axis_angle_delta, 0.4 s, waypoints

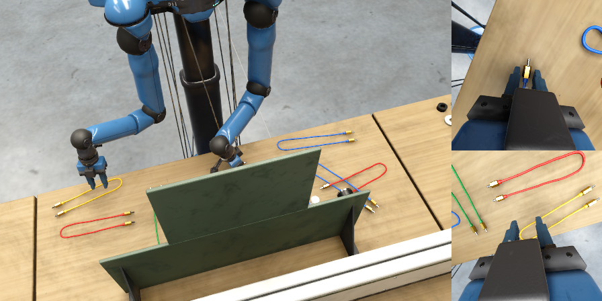R 298 -490 132, 25 -4 -97, -17 -99 0, 37. L 291 65 16, -12 34 -93, 94 33 0, 29. Base. Camera 1206 -141 1473, -56 10 -82, 24 97 -6

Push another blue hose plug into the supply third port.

right position: 0.0 0.0 0.0
left position: 0.0 0.0 -0.1; rotation: -0.94 -0.24 -0.23 0.2; gripper: 0.0
base: 0.0 0.0 0.0
